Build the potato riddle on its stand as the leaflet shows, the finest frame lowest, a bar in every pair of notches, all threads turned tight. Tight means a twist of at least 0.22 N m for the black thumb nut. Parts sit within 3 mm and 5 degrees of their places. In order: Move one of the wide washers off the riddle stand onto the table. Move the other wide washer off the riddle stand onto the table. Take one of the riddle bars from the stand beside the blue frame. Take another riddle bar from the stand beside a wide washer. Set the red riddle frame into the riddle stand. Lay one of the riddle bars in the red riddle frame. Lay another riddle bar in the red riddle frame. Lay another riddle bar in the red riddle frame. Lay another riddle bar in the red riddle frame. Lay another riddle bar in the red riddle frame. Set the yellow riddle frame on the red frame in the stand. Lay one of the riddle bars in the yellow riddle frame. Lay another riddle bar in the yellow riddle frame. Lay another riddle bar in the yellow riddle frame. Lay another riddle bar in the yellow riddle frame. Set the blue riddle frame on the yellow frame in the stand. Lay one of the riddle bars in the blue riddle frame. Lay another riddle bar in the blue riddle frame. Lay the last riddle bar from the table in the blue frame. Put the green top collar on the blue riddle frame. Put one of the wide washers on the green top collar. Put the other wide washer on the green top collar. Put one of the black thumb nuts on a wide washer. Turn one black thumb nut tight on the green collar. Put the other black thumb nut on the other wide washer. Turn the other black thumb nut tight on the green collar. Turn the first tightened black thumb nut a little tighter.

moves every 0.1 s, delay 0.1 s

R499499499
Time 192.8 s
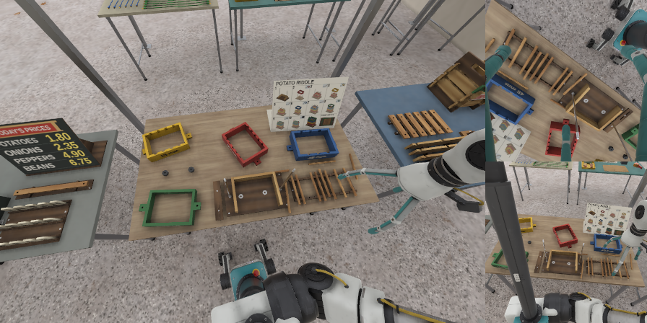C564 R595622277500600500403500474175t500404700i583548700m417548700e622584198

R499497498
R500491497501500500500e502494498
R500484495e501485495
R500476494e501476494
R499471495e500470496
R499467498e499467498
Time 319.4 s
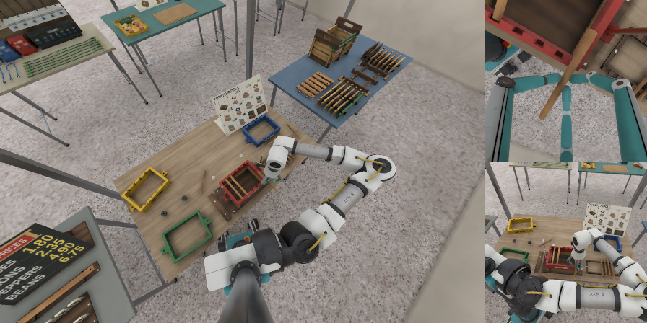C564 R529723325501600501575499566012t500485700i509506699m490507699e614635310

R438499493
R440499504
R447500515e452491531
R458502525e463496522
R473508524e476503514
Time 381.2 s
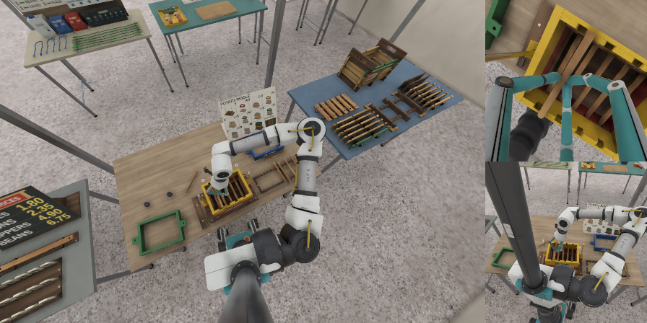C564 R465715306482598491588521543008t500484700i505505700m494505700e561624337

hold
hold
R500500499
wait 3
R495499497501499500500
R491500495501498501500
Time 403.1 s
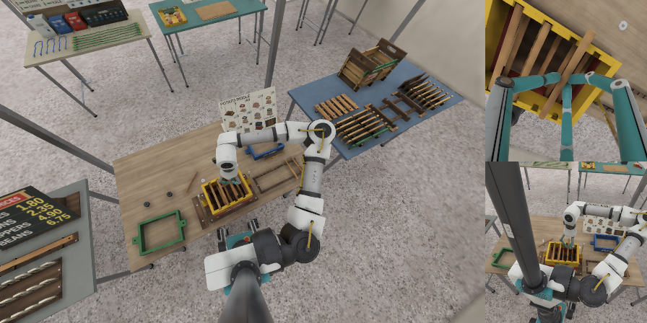C564 R484711317500600501589500545009t500484700i508505699m494505699e569624335

R502514493
hold
hold
hold
hold
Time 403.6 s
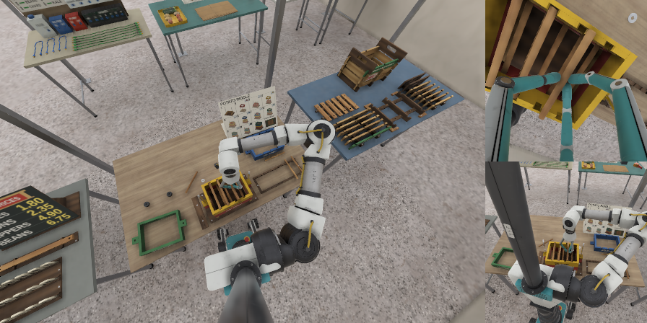C564 R485715316500600500589500545009t500484700i508505699m494505699e569626336

R496500498500501500500
R493502496
R492503495501501501500
R492503495
R495503496
R497503497
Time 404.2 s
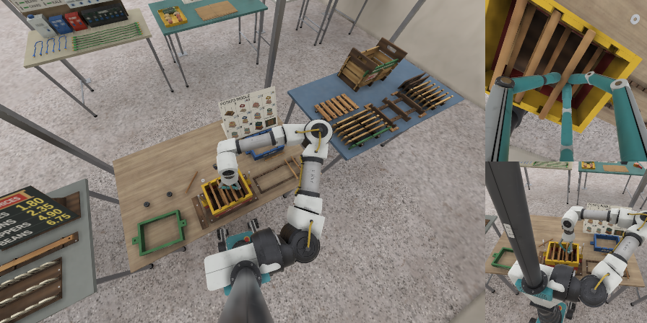C564 R482716314499600501590500544009t500484700i508505699m494505699e566626336

R498504499
R499505499
R499506499
R499506499
R500504499
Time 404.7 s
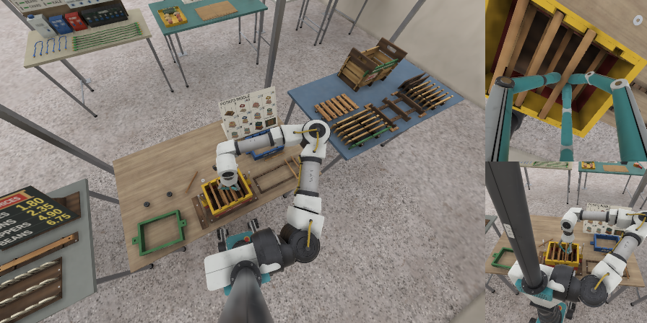C564 R482718314499600501590500544009t500484700i508505699m494505699e566628337

R500502499
hold
hold
hold
Rt500502499i500499499m501498499
Rt500501500i500500501m500500501
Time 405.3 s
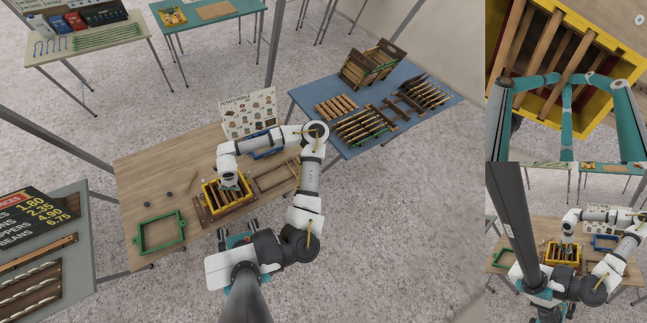C564 R482719314499600501590500544010t500484700i508505699m494505699e566628337

Rt500499500i501501500m499500500
Rt500498500i502501500m498501500
Rt500498500
Rt500497500i503501500m497501500
Rt500495500i507504500m491504500
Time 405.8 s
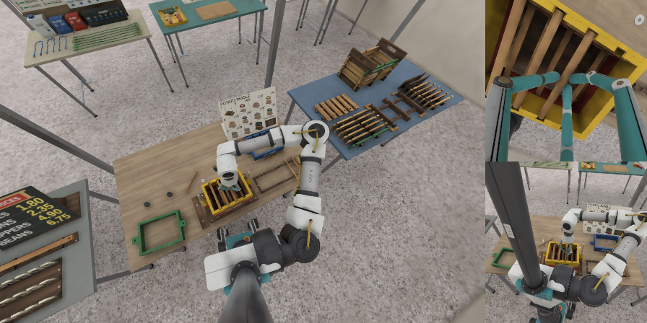C564 R482719314499600501590500544015t500481700i510507699m492507699e566628337

Rt500498500m491504500
hold
Ri502501501
R499493499t500501500m499500500
R498481500
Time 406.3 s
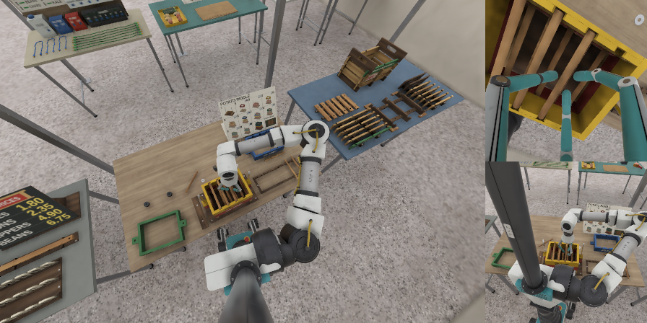C564 R482719314499600501590500544028t500479700i517511699m483511700e566628337

R493476511
R486481528
R488490545500500499500e500503501
R500496555e511506499
R520498554e528508495
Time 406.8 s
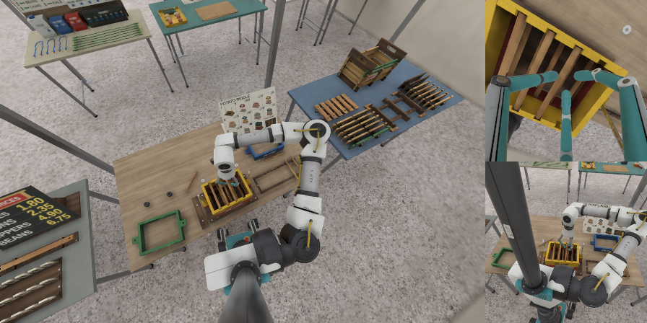C564 R479713325500600501590500544028t500479700i518511700m482510700e566627337

R539499548e544511490
R551499541e551509485
R557499535e555510481
R558498532e554509478
R560499529e551510476
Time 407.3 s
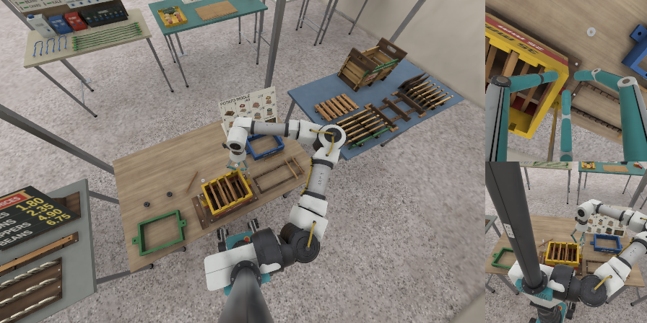C564 R497712345499600501590500544028t500479700i518511700m482510700e587631330

R561500527
R561502526
R562504523
R562507521
R563510519500500499500
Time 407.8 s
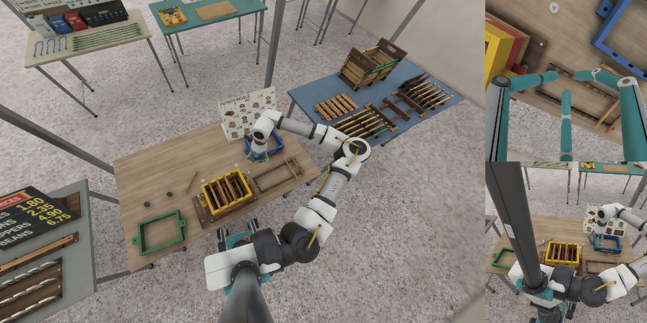C564 R524714358499600501590500544028t500479700i518511700m482510700e607637318

R563514516e533514470
R562519512
R560524508
R559530502
R557535498
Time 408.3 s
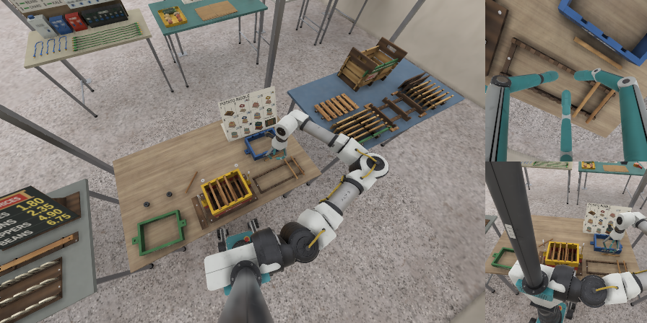C564 R552722364499600500590500544028t500479700i518511700m482510700e621644304

R554539494
R552540491
R548539491
R543537491
R532533493
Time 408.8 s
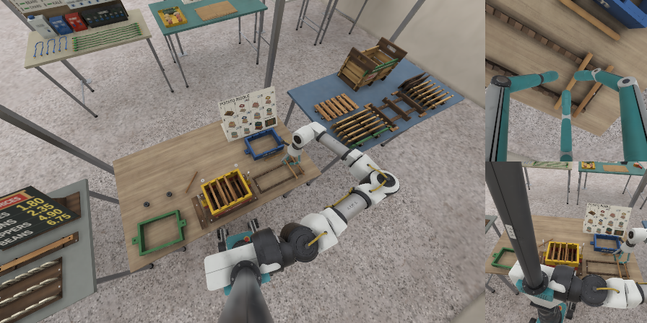C564 R575740362500600500590500544028t500479700i518511700m482510700e629652291

R519530495
R507522498500499500500
R501512499
hold
R499499499
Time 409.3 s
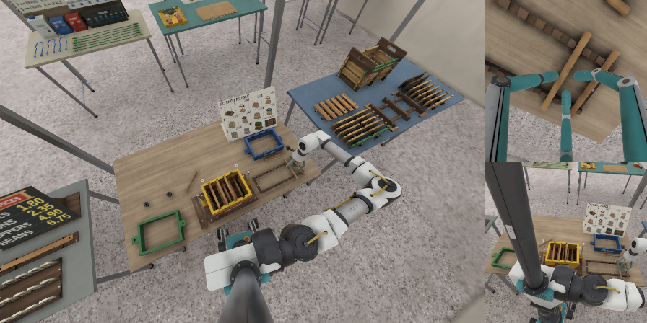C564 R582751360500600500590500544028t500479700i518511700m482510700e630653289

hold
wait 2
R499505498500500499500
R499511498
R499515498
R500514498
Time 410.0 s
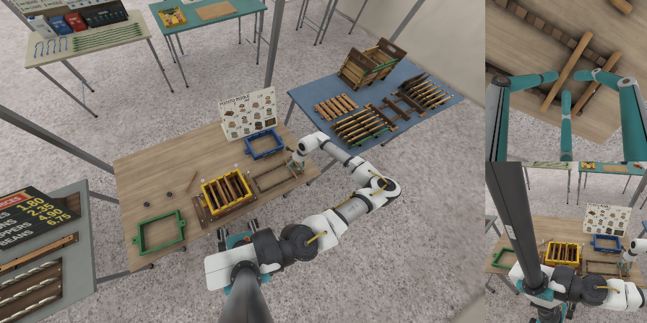C564 R582753361500600500590500544028t500479700i518511700m482510700e630654290

R500509498
hold
hold
hold
Rt500504500i497498500m502498500
Rt500506500i495497500m504497500
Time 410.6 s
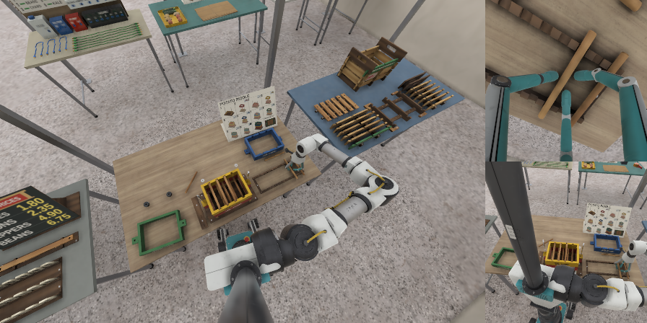C564 R582757360500600500590500544028t500480700i518511700m482510700e630654291

Rt500506500i495497500m504497500
Rt500506500i495497500m505498500
Rt500501500i495497500m505498500
Ri495496500m505497500
Rt500500499i495496499m505496500
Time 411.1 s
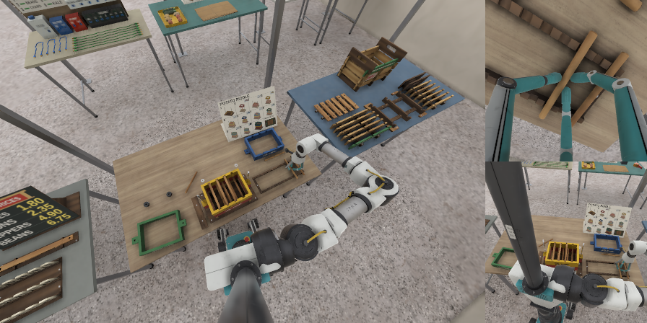C564 R582757360500600500590500544015t500485701i510507700m489507700e630654291

Ri500499499m505496500
Rm505496499
Rm505496499
Rt500505498i495496498m505496497
Rt500506498
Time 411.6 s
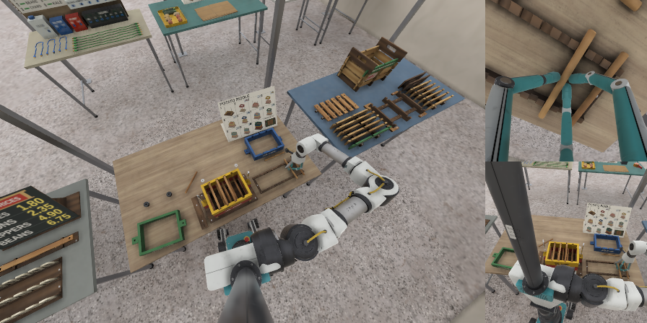C564 R582757360500600500590500544011t500483700i509506699m494505700e630654291

R499497499
R499487499m502496499
R498474498i498497499
R492459496
R485449493
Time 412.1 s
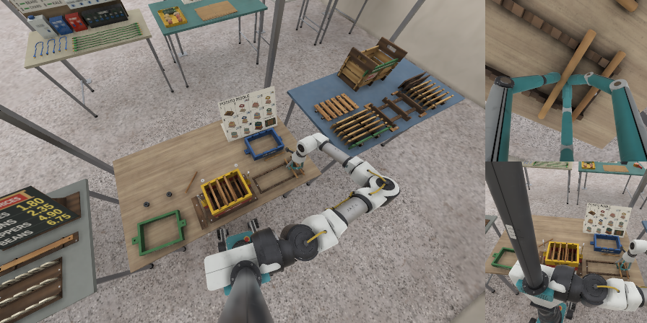C564 R582752360500600500590500544008t500484700i507505699m495505699e630654289

R480443491
R478440489e501490500
R477438489e500489502
R476437489499500500500e498488505
R476438488e496488508
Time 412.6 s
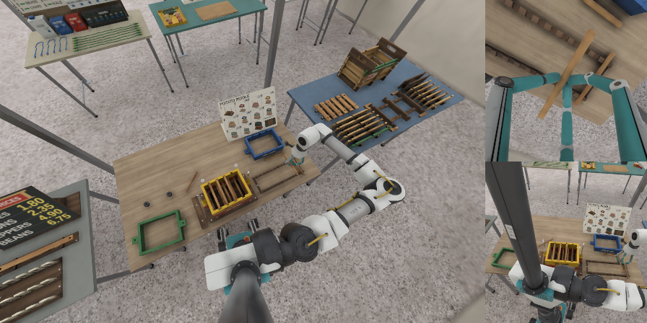C564 R573727357500600501590499544008t500484700i507505699m495505699e630650289

R475439488e493487510
R473440487e492485512
R469442485e490481514
R465445484e488480517
R461449481e485478519
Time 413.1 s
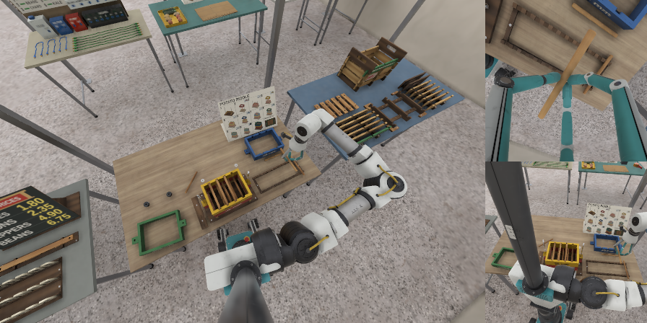C564 R562700351500600500590500544008t500484700i507505699m495505699e627641294

R456454479
R451460477m501495499
R447468475
R443475474
R441483473e471475525
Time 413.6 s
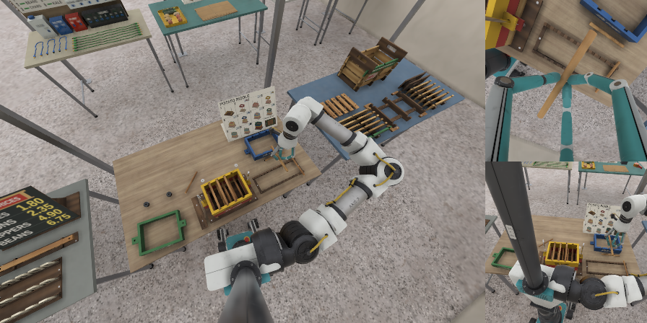C564 R541682342501600500590499544008t500484700i507505699m495504699e616631306

R440489472
R440496472
R440501472
R440506472e460483525
R441512472500500501500
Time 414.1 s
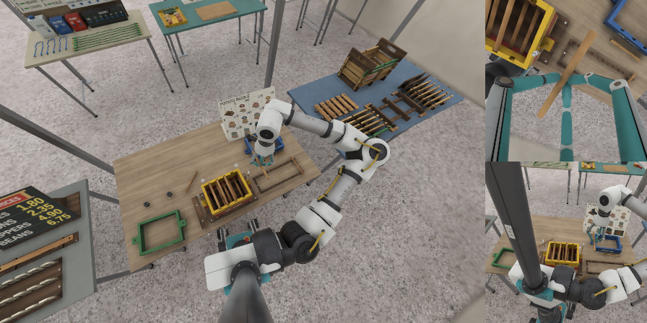C564 R516680331501600500590499544008t500484700i507505699m495504699e599620319

R446522474
R453533477
R468546485
R482554491e487518514
R494556496i499496500m502496499
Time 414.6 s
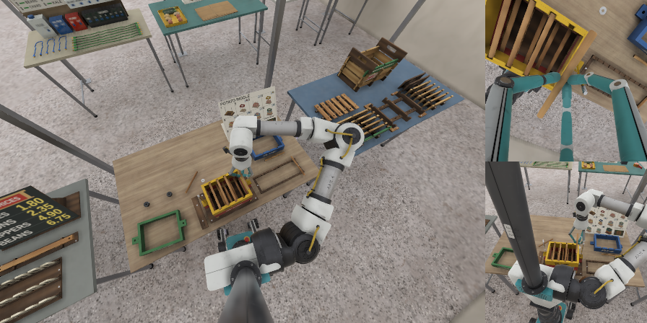C564 R496693321501600500590499544008t500484700i507505699m495504699e583620329

R499551498
R500542498
R499531499
R499518498
R499508498
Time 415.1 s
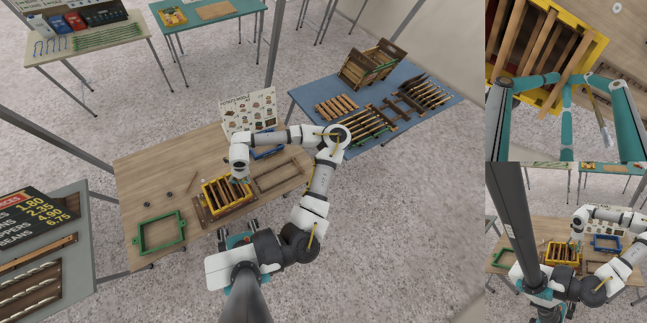C564 R495713321500600500590500544008t500484700i507504699m495504699e582628332

hold
hold
hold
R497500498
R494501497
R492502496
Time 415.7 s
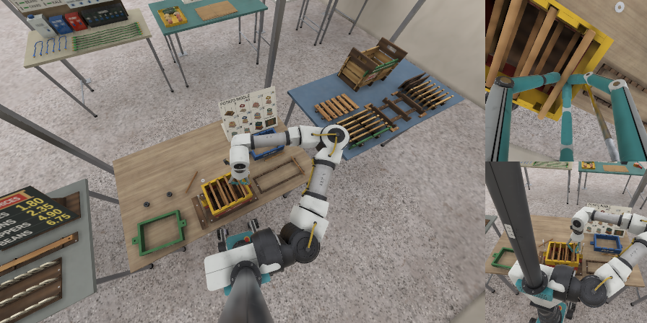C564 R495715320500600500590500544008t500484700i507504699m495504699e581628332

R493503496
R495503497
R497503497
R498504498
R499505498
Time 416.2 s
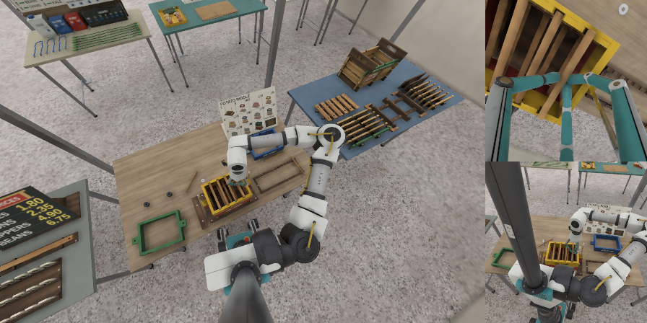C564 R492716320500600500590500544008t500484700i507504699m495504699e578629333

R499506499
R499506499e503502500
R499505499i498497499e501499499
R500502499e503501499
Re504502499
